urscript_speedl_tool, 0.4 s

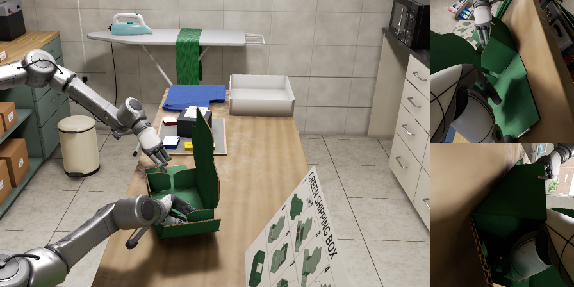R -58 769 1062, 78 60 19, -23 0 97, 0, tips 17 44 134, 23 57 136, 6 56 134, -11 55 130. L -169 781 1386, 46 89 -3, -33 20 92, 35, tips 13 -13 122, 17 -80 123, 7 -47 80, -11 -43 71. Base. Camera 792, 0 44 90, 100 -1 0

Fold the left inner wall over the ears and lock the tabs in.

speedl(in_tool([0.000, 0.000, 0.001, 0.00, 0.00, 0.00]), a=5) # right
rq_move(254) # right
set_thumb([0.000, 0.000, 0.000]) # right
set_index([0.000, 0.000, 0.000]) # right
set_middle([0.000, 0.000, 0.000]) # right
set_ring([0.000, 0.000, 0.000]) # right
speedl(in_tool([-0.009, -0.010, -0.040, 0.22, -0.01, -0.10]), a=5) # left
rq_move(211) # left
set_thumb([0.001, -0.012, -0.001]) # left
set_index([0.000, 0.000, 0.000]) # left
set_middle([0.000, 0.000, 0.000]) # left
set_ring([0.000, 0.000, 0.000]) # left
set_base([0.000, 0.000, -0.002])
